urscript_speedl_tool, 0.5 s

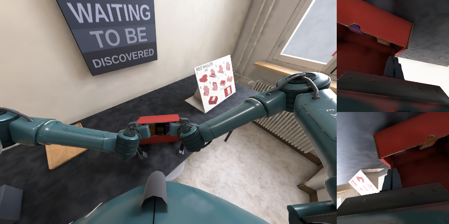R 51 414 367, -10 58 80, -99 -9 -6, 2. L -138 416 348, -8 59 81, -98 10 -17, 2. Base. Camera 517, 0 67 74, 100 0 0

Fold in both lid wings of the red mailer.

speedl(in_tool([0.000, -0.001, -0.001, 0.01, 0.00, 0.00]), a=5) # right
rq_move(218) # right
speedl(in_tool([0.000, 0.000, 0.000, 0.00, 0.00, 0.00]), a=5) # left
rq_move(255) # left
set_base([0.000, 0.000, 0.000])
